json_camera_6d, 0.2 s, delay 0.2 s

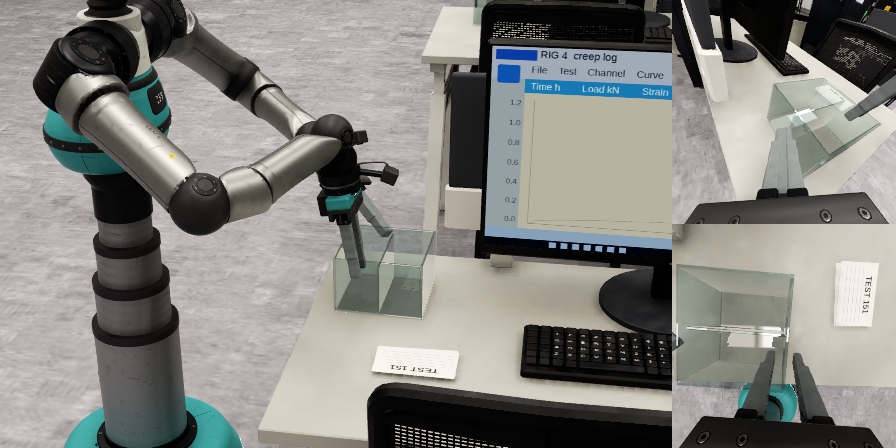R 35 69 1849, 18 91 38, -24 41 -88, 25. L 85 10 1993, 55 73 -40, -63 4 -78, 0. Camera 927, -2 -91 -42
{"right": {"position": [0.035, 0.069, 1.849], "rotation": [0.953, -0.068, -0.296, -0.243, 0.415, -0.877], "gripper": 0.025}, "left": {"position": [0.085, 0.010, 1.993], "rotation": [0.553, -0.682, -0.479, -0.625, 0.041, -0.779], "gripper": 0.000}}

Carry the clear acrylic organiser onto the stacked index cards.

{"right": {"position": [0.040, 0.071, 1.844], "rotation": [0.950, -0.062, -0.307, -0.255, 0.416, -0.873], "gripper": 0.025}, "left": {"position": [0.092, 0.015, 1.997], "rotation": [0.552, -0.685, -0.477, -0.632, 0.030, -0.774], "gripper": 0.000}}
